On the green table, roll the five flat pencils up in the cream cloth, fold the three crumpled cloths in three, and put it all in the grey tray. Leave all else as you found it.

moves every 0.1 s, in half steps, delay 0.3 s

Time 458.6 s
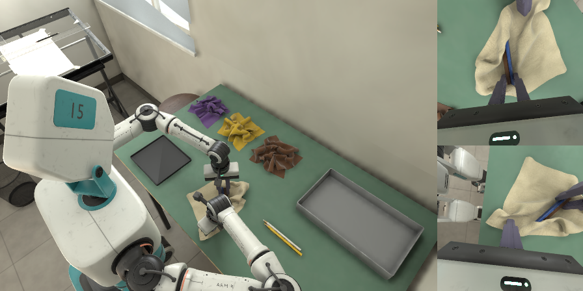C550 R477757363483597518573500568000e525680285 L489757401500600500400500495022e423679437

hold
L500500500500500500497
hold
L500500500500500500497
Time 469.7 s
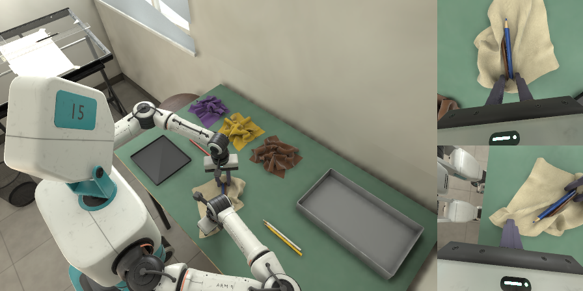C550 R477757363483597519573500568000e525680285 L489757411500600500400500495030e420679441

L499478494
L501472492500500500505e500478498
L501468490
L501470490
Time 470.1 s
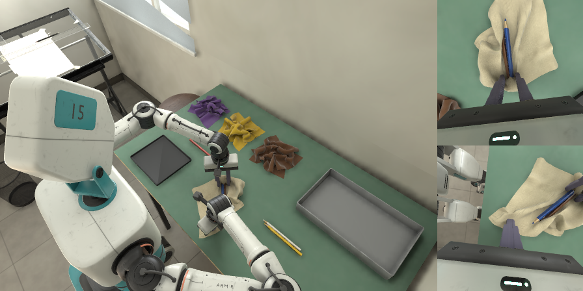C550 R477757363483597519573500568000e525680285 L489756411501600500400501495030e420678441

L499476492
L500484496
L500492500
hold
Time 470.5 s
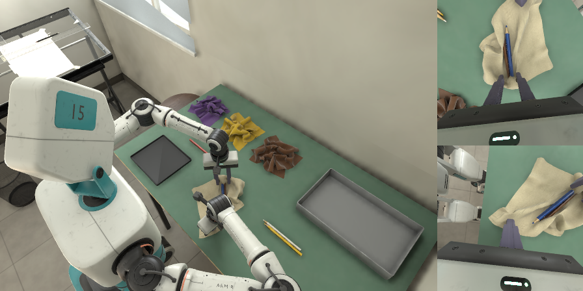C550 R477757363483597519573500568000e525680285 L489750409501600500400501495035e420674440

hold
hold
L507502507500500500491
L516502518500500500474
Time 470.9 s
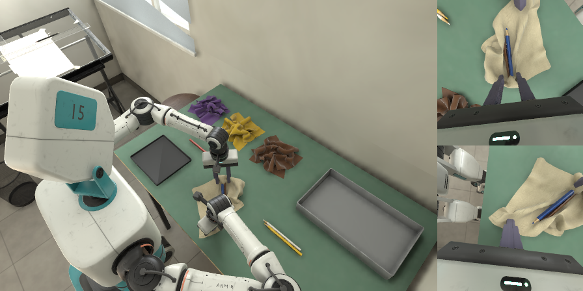C550 R477757363483597519573500568000e525680285 L489747408501600500400501495035e420673440

L524504529
L528506535500500500465
L526506533
L521508526
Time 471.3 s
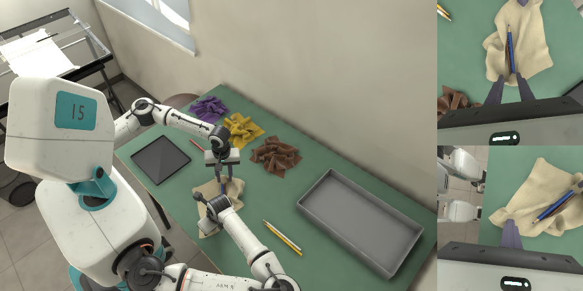C550 R477757363483597519573500568000e525680285 L490747410500600500400500495035e421673440

L512516515
L505524507
L502532504
L502536502e504512498
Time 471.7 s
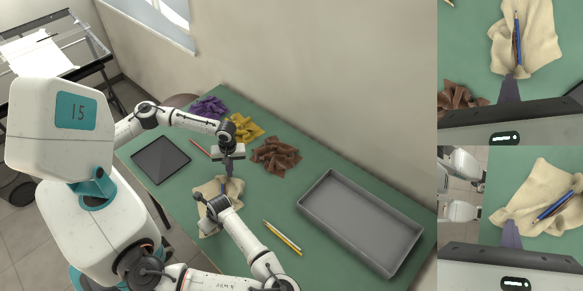C550 R477757363483597519573500568000e525680285 L496748417500600500400500495000e423676437

L502530502
L502520502
L500520502
L498516502
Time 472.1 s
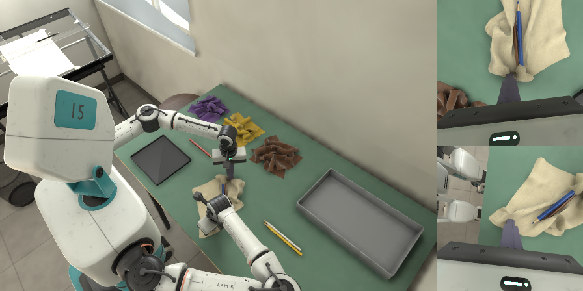C550 R477757363483597519573500568000e525680285 L496755418500600500400500495000e424679437

L501504510
L502502516
L503502524
L504502530
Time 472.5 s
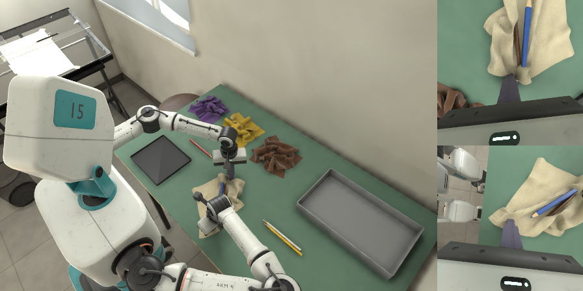C550 R477757363483597519573500568000e525680285 L497758419500600500400500495000e424680437

L502502534
L502502534
L504502532
L503500526
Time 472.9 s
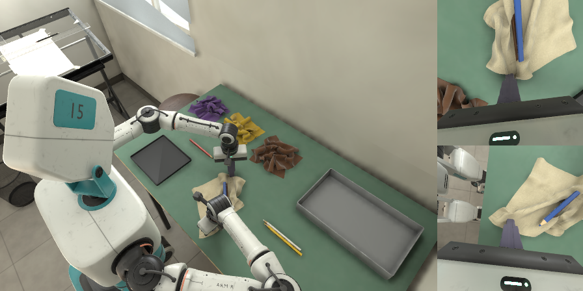C550 R477757363483597519573500568000e525680285 L498758424500600500400500495000e424680437

L502498518
L501498512
L503500506
hold
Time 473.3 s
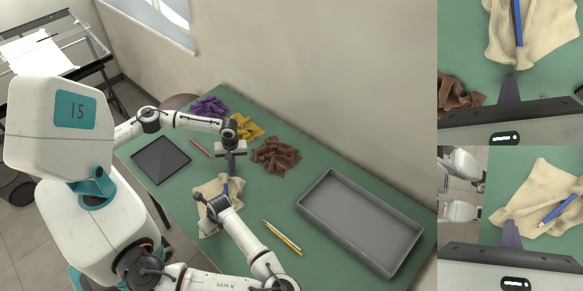C550 R477757363483597519573500568000e525680285 L498758430500600500400500495000e424681437

L500500500
hold
L500498500
L500488500
L500476498500500500510
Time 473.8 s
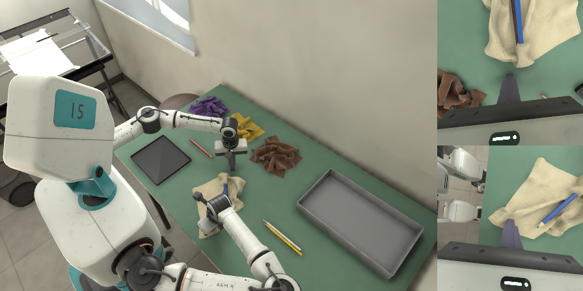C550 R477757363483597519573500568000e525680285 L498758431500600500400500495000e424681437

L500468496500500500507
L497464494500500502511
L494470487
L491480477500500500510e497480504
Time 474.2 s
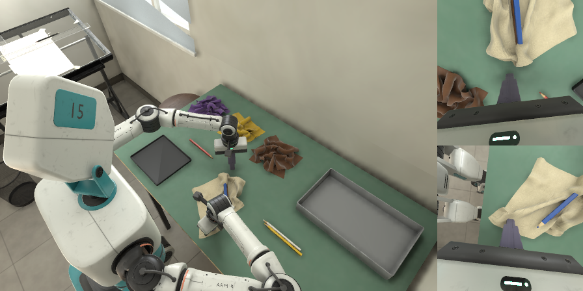C550 R477757363483597519573500568000e525680285 L498755431501600500400501495000e423680437

L486484467
L481484458500500500525
L476486452
L474488451498500500508
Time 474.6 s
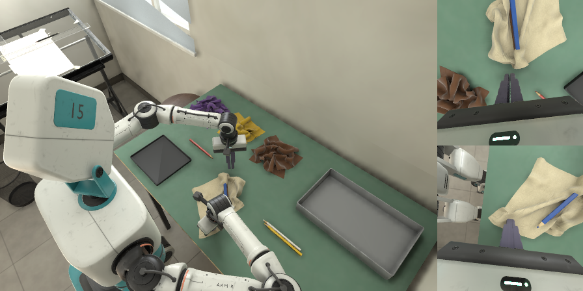C550 R477757363483597519573500568000e525680285 L497748427500600500400500495014e423676438

L476490450
L481492456500500502503
L486494467500500502500
L489496479
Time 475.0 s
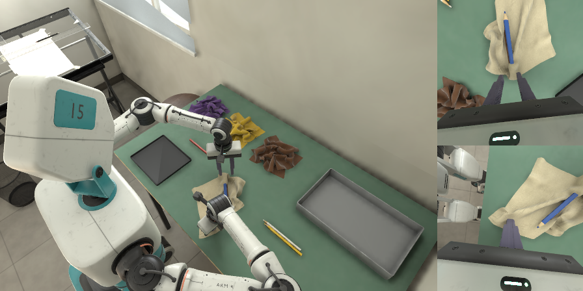C550 R477757363483597519573500568000e525680285 L492745417501600500400501495037e420673441

L495500491e498492500
L500500496
L500500498
hold
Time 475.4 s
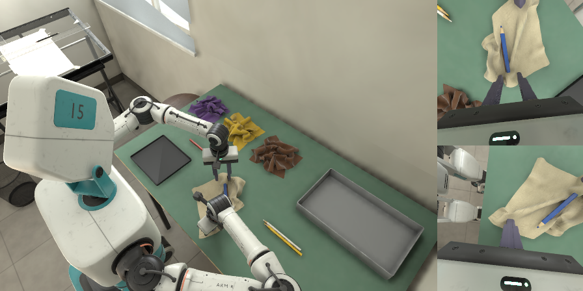C550 R477757363483597519573500568000e525680285 L488744410500600500400500495040e420672441

L498502502500500500494
R500494498 L497504504500496500500
R500484498500504502510 L493506507500492500480
R502474502500506502507 L486508514500486500500
R502474504498508502509 L480512518500482500476
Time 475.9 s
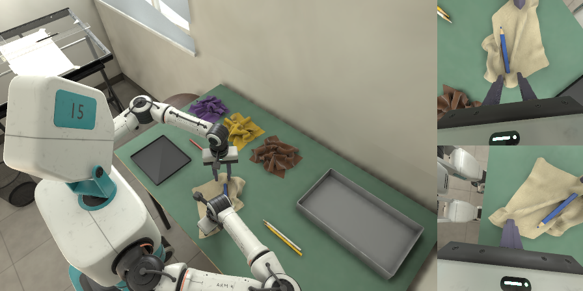C550 R477757363483597519573500568000e525680285 L488744410500600500400500495040e420671441

R505480507498512500500 L478516521500478500500
R509486511498516500508 L480518518500478500494
R514490514498520500500 L484518514498480500500
R517492522498524500504 L487520510498482500500
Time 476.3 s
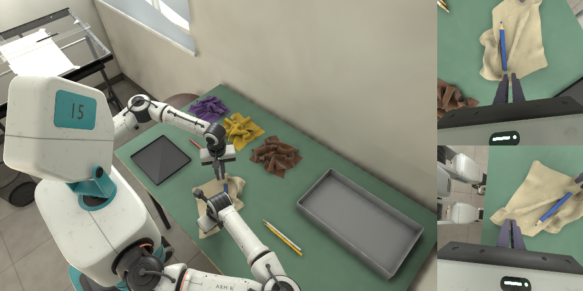C550 R477753363482597519575501566006e524678284 L486746413500600500401500487010e417672443

R519492528498528498500e503488524 L493522505500486500500
R524492529498530498505e503484522 L496524502500488500500
R526494531500532498500 L498526502500490500500
R524496531500532498504 L498526502500492500500
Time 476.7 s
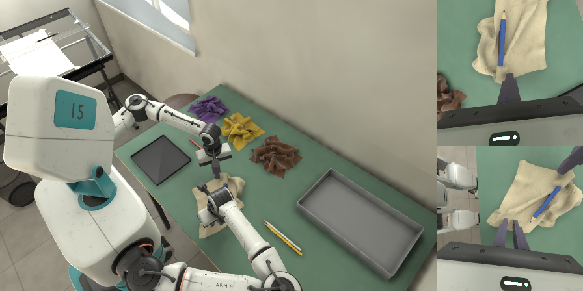C550 R480750367485597520585502553016e525677287 L482750416500600500405500470000e413674447

R524494531500530498500 L500520500500494500500e504500498
R524496529502528498500 L498516500500496500500e506502497
R521498528502526498500 L500508500
R515498522502522498503
